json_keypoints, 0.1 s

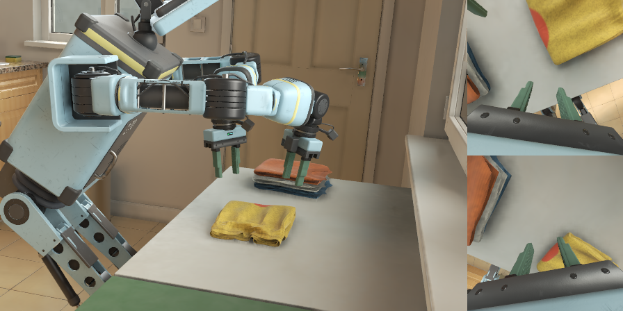R 576 -95 94, -15 1 -99, 60 -80 -10, 47. L 396 -80 93, 12 -3 -99, -74 -67 -7, 48. Base. Camera 536 -1648 524, -8 97 -24, 99 9 6
{"right": {"points": [593.8, -95.5, 212.4, 555.7, -67.8, 97.0, 595.9, -121.5, 90.6]}, "left": {"points": [380.9, -76.6, 211.6, 370.8, -102.6, 90.1, 420.9, -57.4, 95.0]}, "base": [0.0, 0.0, 0.000]}

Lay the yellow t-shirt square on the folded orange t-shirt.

{"right": {"points": [598.3, -104.7, 210.1, 562.6, -77.6, 93.8, 594.8, -136.6, 89.7]}, "left": {"points": [385.7, -82.1, 210.1, 379.5, -115.4, 90.1, 424.5, -65.0, 92.9]}, "base": [0.0, -0.3, 0.000]}
